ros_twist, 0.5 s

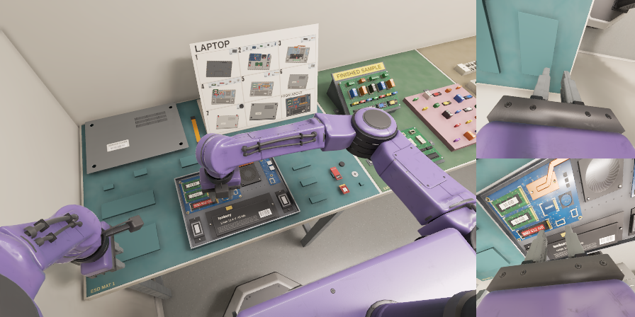R 415 107 61, 1 0 -100, -19 -98 0, 37. L 329 391 73, 0 0 -100, -100 0 0, 25. Base. Camera 123 174 712, 50 -19 -84, -33 -95 2

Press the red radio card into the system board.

right_twist: {linear: {x: -0.059, y: -0.272, z: 0.000}, angular: {x: 0.00, y: 0.01, z: -1.00}}
right_gripper: {position: 0.037}
left_twist: {linear: {x: 0.000, y: 0.000, z: 0.000}, angular: {x: 0.00, y: 0.00, z: 0.00}}
left_gripper: {position: 0.025}
cmd_vel: {linear: {x: 0.000, y: 0.000}, angular: {z: 0.000}}
